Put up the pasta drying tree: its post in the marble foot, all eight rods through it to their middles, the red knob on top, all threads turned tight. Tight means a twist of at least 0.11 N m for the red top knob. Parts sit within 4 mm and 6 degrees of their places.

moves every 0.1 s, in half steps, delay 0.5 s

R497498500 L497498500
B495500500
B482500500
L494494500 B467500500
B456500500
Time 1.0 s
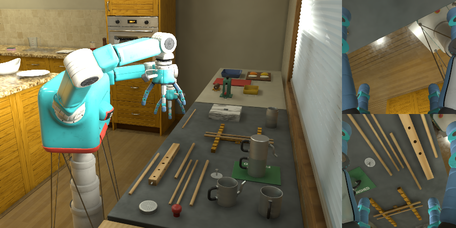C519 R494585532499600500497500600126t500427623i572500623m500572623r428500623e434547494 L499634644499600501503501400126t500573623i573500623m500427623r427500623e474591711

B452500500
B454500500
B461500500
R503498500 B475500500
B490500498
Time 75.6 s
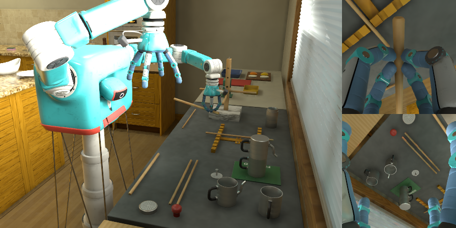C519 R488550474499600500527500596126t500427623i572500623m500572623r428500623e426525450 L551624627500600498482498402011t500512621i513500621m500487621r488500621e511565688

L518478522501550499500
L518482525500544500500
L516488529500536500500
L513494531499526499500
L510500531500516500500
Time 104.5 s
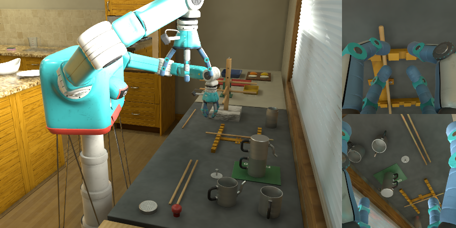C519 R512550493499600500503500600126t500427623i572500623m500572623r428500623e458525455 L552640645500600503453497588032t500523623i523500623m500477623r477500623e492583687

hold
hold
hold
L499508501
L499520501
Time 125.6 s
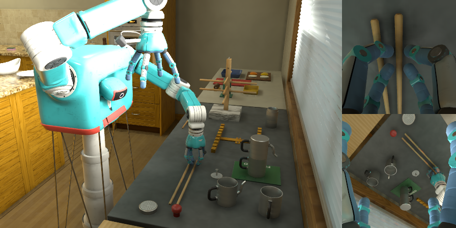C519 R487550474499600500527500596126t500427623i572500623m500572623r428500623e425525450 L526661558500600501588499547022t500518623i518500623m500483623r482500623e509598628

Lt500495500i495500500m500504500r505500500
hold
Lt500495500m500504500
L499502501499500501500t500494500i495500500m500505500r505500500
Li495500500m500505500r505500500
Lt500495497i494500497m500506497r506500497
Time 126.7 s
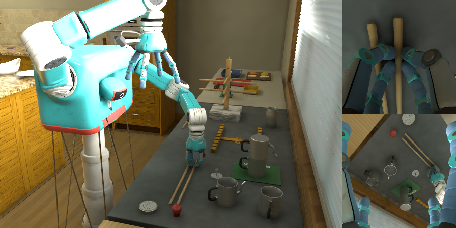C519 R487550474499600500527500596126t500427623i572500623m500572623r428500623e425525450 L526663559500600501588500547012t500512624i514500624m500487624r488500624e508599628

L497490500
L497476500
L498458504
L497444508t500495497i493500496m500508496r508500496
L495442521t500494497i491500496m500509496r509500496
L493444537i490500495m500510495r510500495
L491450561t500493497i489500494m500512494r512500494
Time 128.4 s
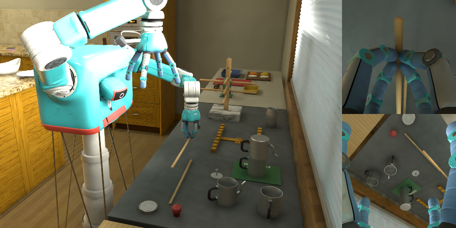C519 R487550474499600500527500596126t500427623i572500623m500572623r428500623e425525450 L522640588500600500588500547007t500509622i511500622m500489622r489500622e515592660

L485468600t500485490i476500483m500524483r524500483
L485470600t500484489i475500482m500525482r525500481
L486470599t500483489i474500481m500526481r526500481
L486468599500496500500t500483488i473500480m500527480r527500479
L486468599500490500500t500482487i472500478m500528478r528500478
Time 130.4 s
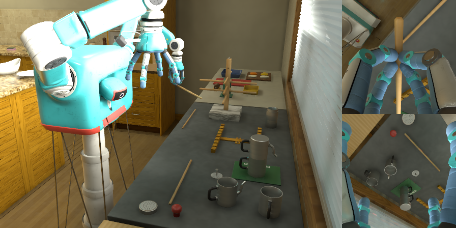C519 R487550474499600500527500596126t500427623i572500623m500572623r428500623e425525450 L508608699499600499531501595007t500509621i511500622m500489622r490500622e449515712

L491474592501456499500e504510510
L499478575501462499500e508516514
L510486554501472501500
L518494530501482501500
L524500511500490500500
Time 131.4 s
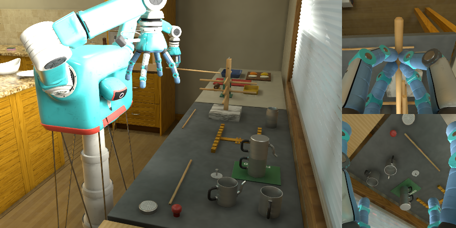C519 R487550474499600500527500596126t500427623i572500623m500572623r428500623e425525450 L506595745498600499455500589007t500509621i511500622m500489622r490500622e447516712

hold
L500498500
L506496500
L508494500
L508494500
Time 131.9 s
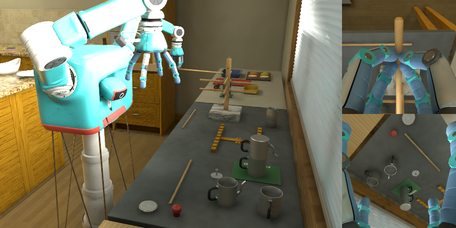C519 R487550474499600500527500596126t500427623i572500623m500572623r428500623e425525450 L509596745498600499453500588007t500509621i511500622m500489622r490500622e450517714

L508494500
L508494500
L510496499
L510498499
L509498497
L509498497
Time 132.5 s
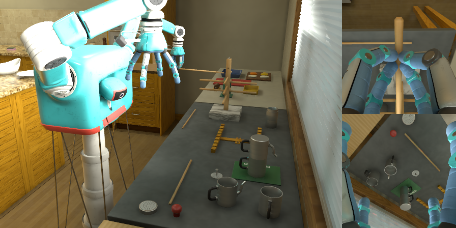C519 R487550474499600500527500596126t500427623i572500623m500572623r428500623e425525450 L511595744498600499453500588007t500509621i511500622m500489622r490500622e451518714

L509496497
L509498497
L509498497
L509498497
L506498497
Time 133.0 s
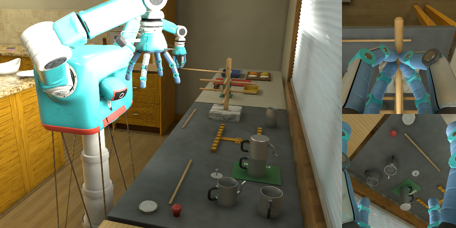C519 R487550474499600500527500596126t500427623i572500623m500572623r428500623e425525450 L514595744498600499453500588007t500509621i511500622m500489622r490500622e452519715

hold
L500498500
hold
hold
L504498496t500483488i473500480m500527480r527500479
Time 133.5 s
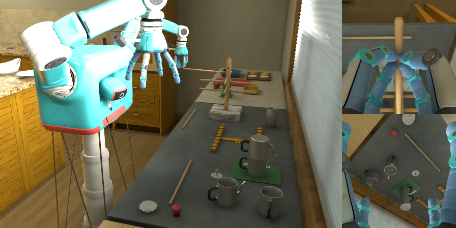C519 R487550474499600500527500596126t500427623i572500623m500572623r428500623e425525450 L517595743498600499453500588007t500509621i511500622m500489622r490500622e454521715

L512498492499498499500t500487491i478500485m500521485r522500485
L523498489t500490494i482500489m500517489r518500489
L534498487t500492495i486500491m500514491r514500491
L547498483t500493497i488500493m500512493r512500493
L557500482t500495497i490500494m500510494r510500494
L561500480t500495498i491500495m500509495r509500495
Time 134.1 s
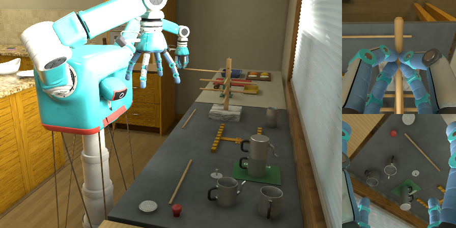C519 R487550474499600500527500596126t500427623i572500623m500572623r428500623e425525450 L518595743498600499453500588007t500509621i511500622m500489622r490500622e454521716

L561498480t500496498i492500495m500508495r508500495
L563498482500500497500i492500496m500508496r508500496
L563498482t500497498i493500496m500507496r507500496
L563498482
L561498483
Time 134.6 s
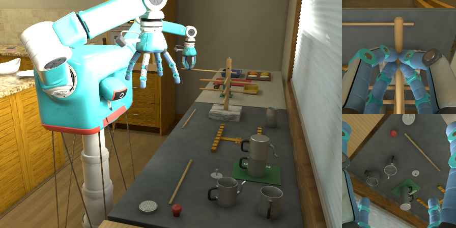C519 R487550474499600500527500596126t500427623i572500623m500572623r428500623e425525450 L530595738498600498452500588007t500509621i511500622m500489622r489500622e461530719

L554498484t500497499i494500497m500506497
L543498487
L530498491r506500497
L519498493
L509498497
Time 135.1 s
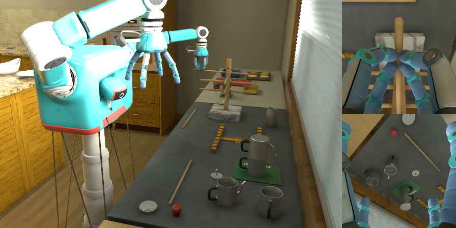C519 R487550474499600500527500596126t500427623i572500623m500572623r428500623e425525450 L548596733499600498452501588008t500509621i511500622m500489622r489500622e476551721

hold
hold
hold
hold
Lt500500499i497500498m500503498r503500498
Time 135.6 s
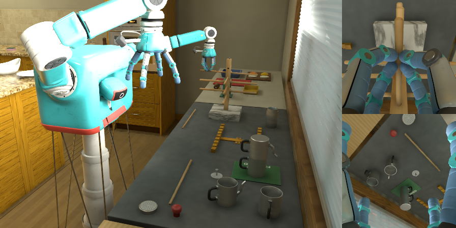C519 R487550474499600500527500596126t500427623i572500623m500572623r428500623e425525450 L557596730499600498452501588008t500509622i511500622m500488622r489500622e489557714

Lt500505501i502500500m500498500r498500500
Lt500508502i506500501m500494501r494500501
Lt500508502i506500501m500494501r493500501
Lt500505501i505500501
Lt500502500r497500500
Lr499500500
L499496501t500503500i504500500m500496500r496500500
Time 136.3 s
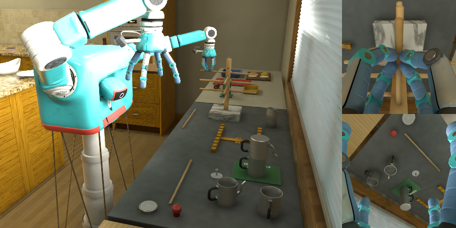C519 R487550474499600500527500596126t500427623i572500623m500572623r428500623e425525450 L558596730499600499452501588009t500511622i512500622m500488622r489500622e489557713

L499484501
L499472499t500504500i504500500m500496500r496500500
L496466496500508500500t500503500i504500500m500497500r497500500
L492466491500518500500
L485474484500532500500
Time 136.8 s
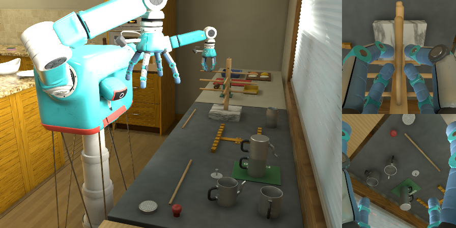C519 R487550474499600500527500596126t500427623i572500623m500572623r428500623e425525450 L558596730499600499452501588022t500518623i518500623m500482623r482500623e489557713

L481484477500546500500m500499500
L477498470500558500500
L474506464499568501500
L473512462499570501500
L473512462500570500500
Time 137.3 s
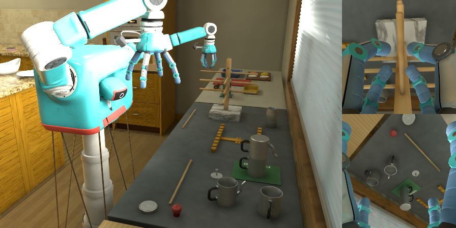C519 R487550474499600500527500596126t500427623i572500623m500572623r428500623e425525450 L557590729499600499458501591031t500523623i523500623m500478623r478500623e489555713

L473512462500570500500
L471512464499572501500
L471512464497570500500
L473512462499570499500
L474514464500570500500
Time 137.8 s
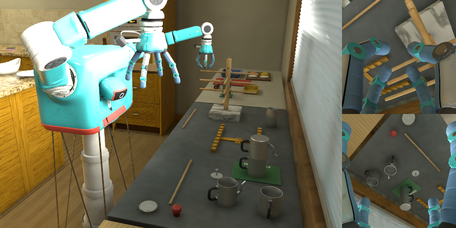C519 R487550474499600500527500596126t500427623i572500623m500572623r428500623e425525450 L551590720498600499514501599033t500523623i524500623m500477623r477500623e481552718

L474516467500570500500
L477520470500570500500
L480526473500570500500
L482532475499572501500
L482534478499570501500
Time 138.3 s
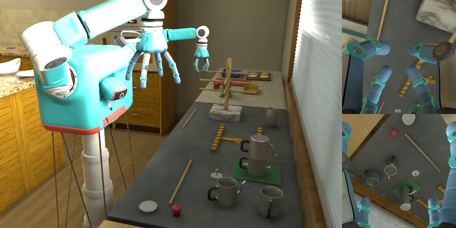C519 R487550474499600500527500596126t500427623i572500623m500572623r428500623e425525450 L543594710498600500573502569033t500523623i524500623m500477623r477500623e473547721

L484536480499570499500
L484538480499572499500
L484538480500572500500
L484538480500570500500
L484538480500570500500
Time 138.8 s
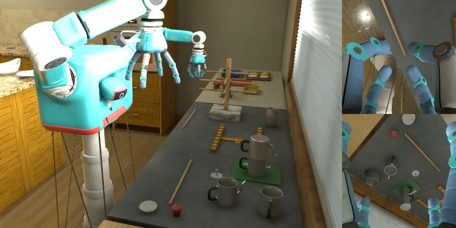C519 R487550474499600500527500596126t500427623i572500623m500572623r428500623e425525450 L537601702497600501600503507033t500523623i524500623m500477623r477500623e469544722

L485536478499570499500
L485536478499570499500
L484536480500570500500
L484538480500572500500
L484538480500572500500
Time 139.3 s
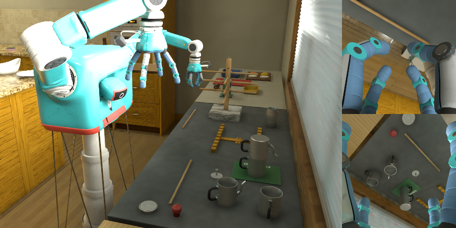C519 R487550474499600500527500596126t500427623i572500623m500572623r428500623e425525450 L533612696498600501582502443033t500523623i524500623m500477623r477500623e468543722

L484538480500570500500
L484538480499570501500
L484538480500570500500
L484538480499570499500e506516500
L484536480499570499500
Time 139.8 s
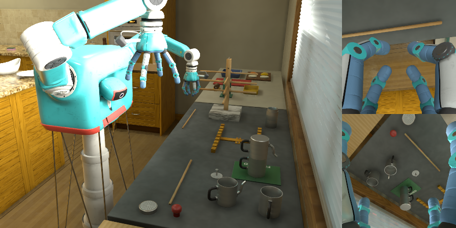C519 R487550474499600500527500596126t500427623i572500623m500572623r428500623e425525450 L529623690500600501528501404033t500523623i524500623m500477623r477500623e469547723

L486536480499570499500
L485540481500566500500
L486542483500560500500
L489542486500548500500
L492538491500534500500
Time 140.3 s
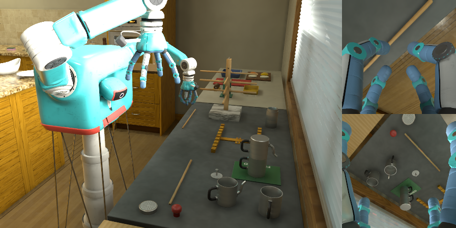C519 R487550474499600500527500596126t500427623i572500623m500572623r428500623e425525450 L525634684500600500461500408033t500523623i524500623m500477623r477500623e470553723

L494530497500518500500
L496520498
L497510500500502500500
hold
L500498500
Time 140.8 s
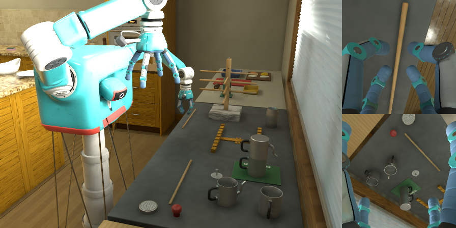C519 R487550474499600500527500596126t500427623i572500623m500572623r428500623e425525450 L521646679501600499417500445033t500523623i524500623m500477623r477500623e472562724

hold
hold
hold
L499508501
L499520501
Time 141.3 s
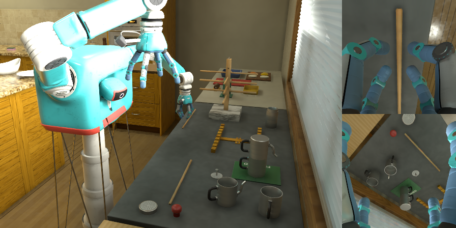C519 R487550474499600500527500596126t500427623i572500623m500572623r428500623e425525450 L521651678500600499412500452033t500523623i524500623m500477623r477500623e473566723

L500530500501500501500
L500534500
L499534499
L497532500
L499522501
L499512501
L500504500
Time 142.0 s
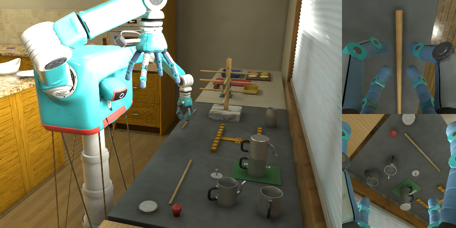C519 R487550474499600500527500596126t500427623i572500623m500572623r428500623e425525450 L521656678500600500412500452033t500523623i524500623m500477623r477500623e473570723

Lt500495500i496500500m500504500r504500500
Li495500500m500505500r505500500
L500502500t500495500
Lt500494500i495500500m500505500r505500500
Lt500494500i495500500m500505500r505500500
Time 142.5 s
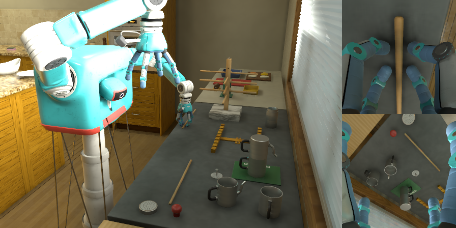C519 R487550474499600500527500596126t500427623i572500623m500572623r428500623e425525450 L521663678500600500412500452033t500523623i524500623m500477623r477500623e474575722

Lt500494500i495500500m500505500r505500500
Lt500494499i495500500m500505500r505500500
Lt500493499i495500500m500505500r505500500
Li495500500m500505500r505500500
Lt500496498i494500497m500506497r506500497
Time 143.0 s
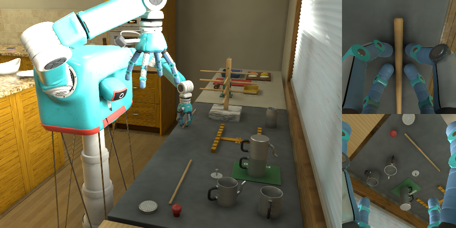C519 R487550474499600500527500596126t500427623i572500623m500572623r428500623e425525450 L520663678499600500412499452024t500519624i519500623m500482623r482500623e474575722

L499504501t500494497i491500495m500509495r509500495
hold
Lt500495497i493500496
hold
hold
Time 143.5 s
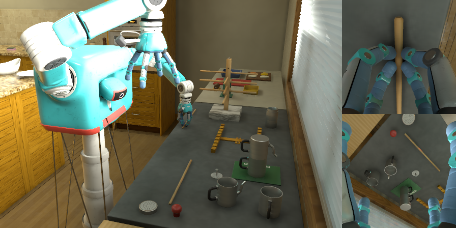C519 R487550474499600500527500596126t500427623i572500623m500572623r428500623e425525450 L521663678499600500412499452012t500512624i514500624m500487624r487500624e474575722

L499490501
L499474501
L499456499
L499440499t500495498i492500496m500508496r509500496
L497426500t500495497i491500495m500510495r510500495
L497414500t500494497i489500495m500511494r511500494
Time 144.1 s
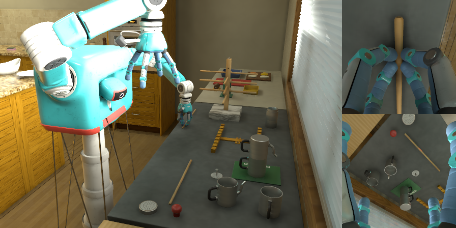C519 R487550474499600500527500596126t500427623i572500623m500572623r428500623e425525450 L521663678500600500412500452010t500512623i512500622m500489623r489500623e474575722

L499406499t500493496i488500494m500512493r512500493
L497400500t500492496i487500493m500514492r514500492
L499394501t500491495i486500491m500515491r515500491
L497394500i485500490m500516490r516500490
L497394500t500490494i484500490m500517489r517500489
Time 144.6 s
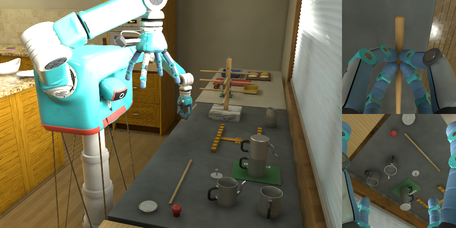C519 R487550474499600500527500596126t500427623i572500623m500572623r428500623e425525450 L521651678500600500412500452008t500510622i511500622m500489622r489500623e473566723

L497394500t500489494i482500489m500518489r518500489
L500392500t500488493i481500488m500519487r519500487
L500392500t500487492i480500487m500521486r521500486
L500394500i479500486
L503400494t500486491i478500485m500523484r523500484
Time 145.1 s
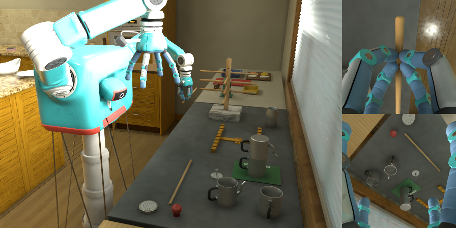C519 R487550474499600500527500596126t500427623i572500623m500572623r428500623e425525450 L520623678500600500412500452008t500510622i511500622m500489622r489500623e468544722

L515418483t500485490i477500484m500524483r524500483
L529436472t500484490i476500483m500525482r525500482e583610518
L545460460499498501500t500484489i475500482m500526481r526500481e619632495
L557480446t500483489i474500481m500527480r527500480e616588465
L564492434t500482488i473500480m500528479r527500479e599538447
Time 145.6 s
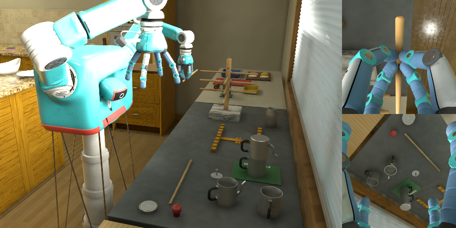C519 R487550474499600500527500596126t500427623i572500623m500572623r428500623e425525450 L521594678500600500412500452007t500510622i511500622m500489622r489500622e461529719

L567494425t500482487i472500478m500529478r528500478e589508437
L571500424t500481486i471500477m500529476r529500476e578494434
L571506427t500480486i470500476m500530476r530500476e564488437
L571514430499500499500e554484438
L567520434e547480436
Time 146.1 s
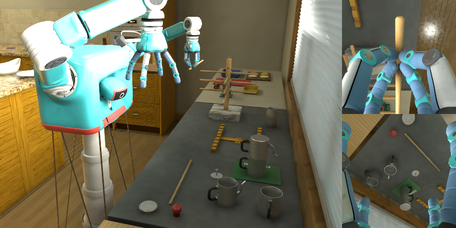C519 R487550474499600500527500596126t500427623i572500623m500572623r428500623e425525450 L530579669499600498412498452007t500509622i511500622m500489622r489500622e482551717

L558524451e537490446
L549526473
L534522495
L522516512
L511508517
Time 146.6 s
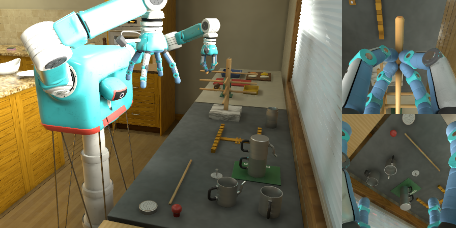C519 R487550474499600500527500596126t500427623i572500623m500572623r428500623e425525450 L550581648498600499412498452007t500509621i511500622m500489622r489500622e503550699

L504504516
L501500510
L498498504
hold
hold
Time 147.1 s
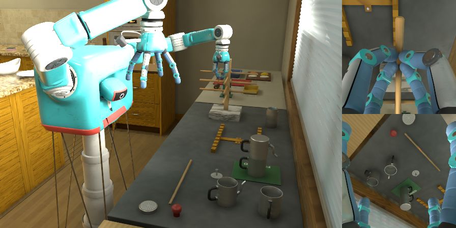C519 R487550474499600500527500596126t500427623i572500623m500572623r428500623e425525450 L562588642499600499412498452007t500509621i511500622m500489622r489500622e510550690

hold
L498496504
L497494508
L497492511
L497494511
L498494510
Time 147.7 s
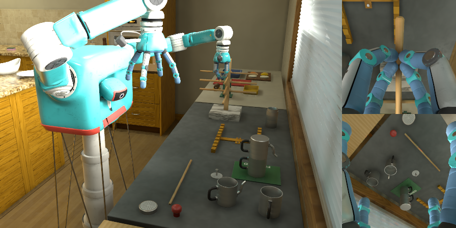C519 R487550474499600500527500596126t500427623i572500623m500572623r428500623e425525450 L563588644499600499412499452007t500509621i511500622m500489622r489500622e509551690

L501494510
L501496510
L501498510
L500498511
L500496511
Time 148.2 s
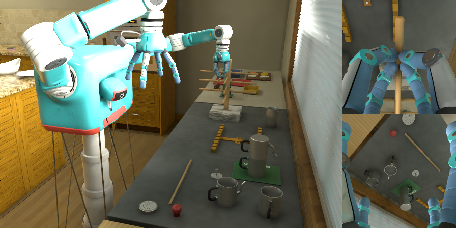C519 R487550474499600500527500596126t500427623i572500623m500572623r428500623e425525450 L563588646499600499412499452007t500509621i511500622m500489622r489500622e508550692

L501496510
L501498510
L501498510
L501496510
hold
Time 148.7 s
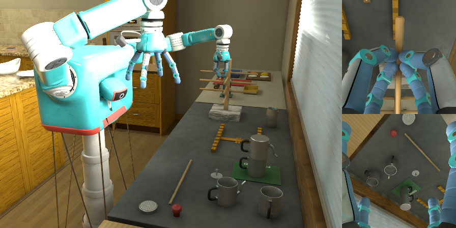C519 R487550474499600500527500596126t500427623i572500623m500572623r428500623e425525450 L564588649499600499412499452007t500509621i511500622m500489622r489500622e508550693

L500498503
hold
hold
L500498506
L504498513t500485490i476500483m500525482r525500482
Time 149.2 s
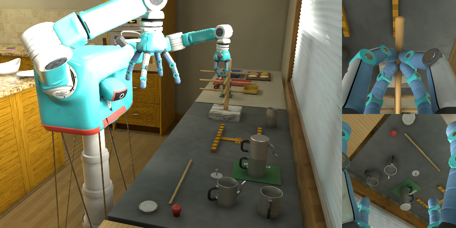C519 R487550474499600500527500596126t500427623i572500623m500572623r428500623e425525450 L564587652499600499412499452007t500509621i511500622m500489622r489500622e507550693

L509498524t500488493i480500487m500520487r520500487
L513498537501498499500t500491495i484500490m500517490r517500490
L514498550t500492496i487500492m500514492r514500492
L517498558t500494496i489500493m500512493r512500493
L517498564t500495497i490500494m500511494r510500494
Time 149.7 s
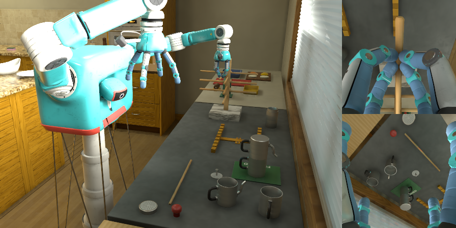C519 R487550474499600500527500596126t500427623i572500623m500572623r428500623e425525450 L565588653499600499412499452007t500509621i511500622m500489622r489500622e507550694

L517498564i491500495m500510495r509500495
L518498566t500496498i492500496m500509495
L518498566m500508495r508500495
L517498564i493500497m500508496r508500496
L517498561r507500496
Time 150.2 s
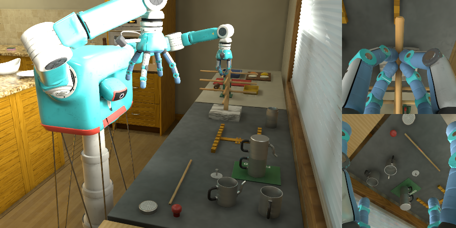C519 R487550474499600500527500596126t500427623i572500623m500572623r428500623e425525450 L569588665499600499413499451007t500510622i511500622m500489622r489500622e506550696

L514498556t500497498m500507496
L511498547
L509498533
L505496520t500497499i494500497
L501496510
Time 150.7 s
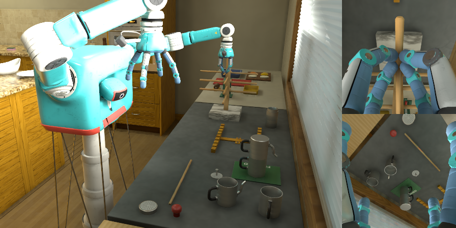C519 R487550474499600500527500596126t500427623i572500623m500572623r428500623e425525450 L575588683499600499413499451008t500510622i511500622m500489622r489500622e505550696

hold
hold
hold
Lm500507497
Lt500500499i497500498m500504498r504500498
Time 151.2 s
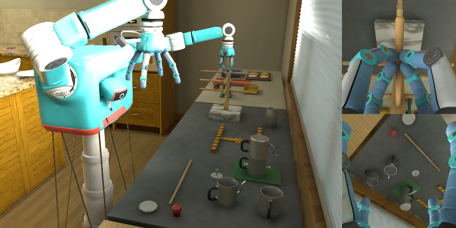C519 R487550474499600500527500596126t500427623i572500623m500572623r428500623e425525450 L578588692499600499413499451008t500510621i511500622m500489622r489500622e507550694

Lt500504501i503500500m500498500r498500500
Lt500507502i506500501m500494501r494500501
Lt500507502i507500501m500493501r493500501
Lt500505501
Lt500502500m500497500r497500500
Li501500500m500499500
L499494501t500503500i504500500m500497500r497500500
